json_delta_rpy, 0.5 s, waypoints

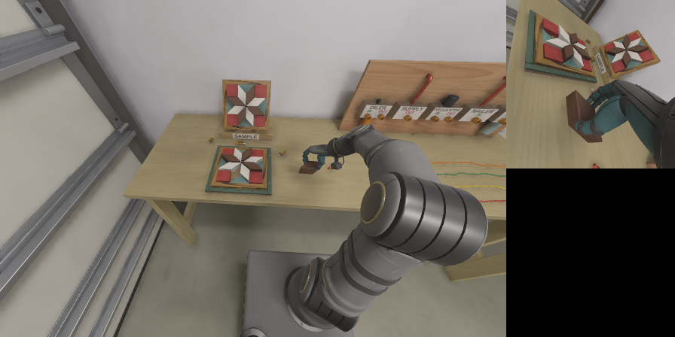R 460 -40 972, 0 0 -100, 73 68 0, 35, tips 13 16 104, 18 64 105, 4 64 105. Base. Camera 16 163 1459, 65 3 -76, 5 -100 0

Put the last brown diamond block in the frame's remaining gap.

{"arm": {"position": {"x": 6.4, "y": 207.0, "z": 5.5}, "rotation": {"roll": 0.4, "pitch": 0.0, "yaw": 30.6}, "grip": 0.25, "thumb": {"thumb_x": 0.8, "thumb_y": 13.8, "thumb_z": -2.8}, "index": {"index_x": -0.3, "index_y": -9.1, "index_z": -1.6}, "middle": {"middle_x": 0.1, "middle_y": -6.1, "middle_z": -1.6}}}
